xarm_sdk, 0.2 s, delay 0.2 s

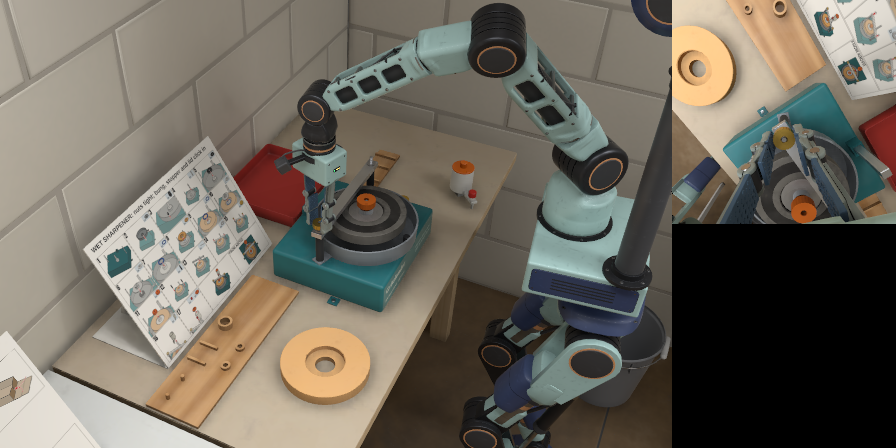R 530 139 978, 1 0 -100, 90 -43 1, 28. Base. Camera 90 1328 2032, 25 -72 -64, -95 -33 1
arm.set_servo_cartesian([529.5, 139.2, 978.0, 179.7, -0.4, 64.6])
arm.set_gripper_position(172)
base.move(0.0, 0.0, 0.0)

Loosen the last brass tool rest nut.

arm.set_servo_cartesian([529.1, 137.1, 979.0, 179.5, 0.5, 120.2])
arm.set_gripper_position(2)
